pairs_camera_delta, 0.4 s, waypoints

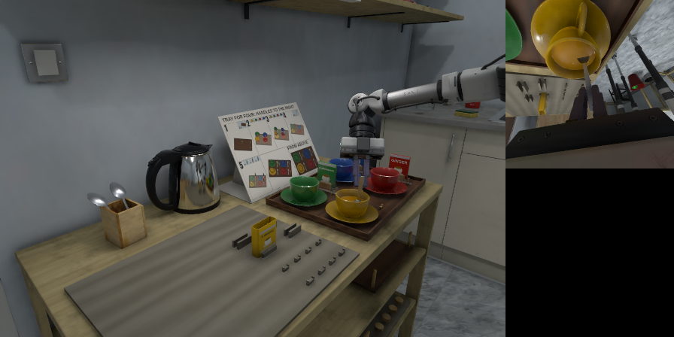R 290 38 872, -11 96 -25, 98 6 -20, 10. Base. Camera 461, -1 -94 -34

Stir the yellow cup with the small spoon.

position x=-20 y=-9 z=+27 rotation rx=-0.1 ry=+0.0 rz=-0.1 grip=-10 | base forward=+0 left=+0 turn_left=+0.0
